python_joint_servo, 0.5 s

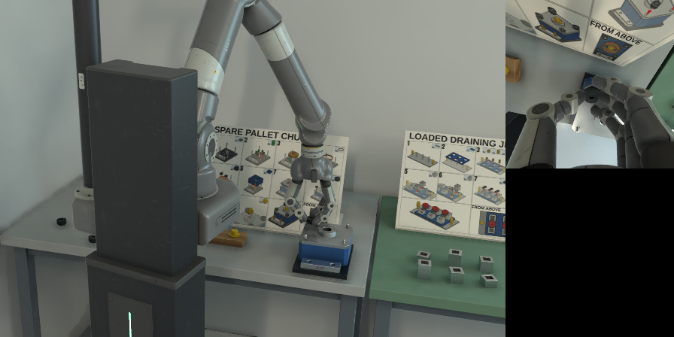R joints -7 29 -33 129 24 32 2, 438 -164 848, 2 -3 -100, 47 -88 3, 21, tips 0 -20 175, 30 12 175, 0 24 178, -30 13 175. Torso joints 742. Base. Camera -1125 -732 1575, 85 41 -34, 44 -90 3
arm.servo_j([-0.118, 0.507, -0.574, 2.258, 0.415, 0.561, 0.039])
arm.gripper.move(0.021)
arm.move_thumb(0.000, -0.020, 0.175)
arm.move_index(0.030, 0.012, 0.175)
arm.move_middle(0.000, 0.024, 0.178)
arm.move_ring(-0.030, 0.013, 0.175)
torso.move(0.742)
base.move(0.000, 0.000, 0.000)

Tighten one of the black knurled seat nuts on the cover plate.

arm.servo_j([-0.390, 0.668, -0.892, 2.219, 0.645, 0.758, 0.914])
arm.gripper.move(0.006)
arm.move_thumb(0.000, -0.009, 0.171)
arm.move_middle(0.000, 0.013, 0.175)
arm.move_ring(-0.030, 0.014, 0.175)
torso.move(0.743)
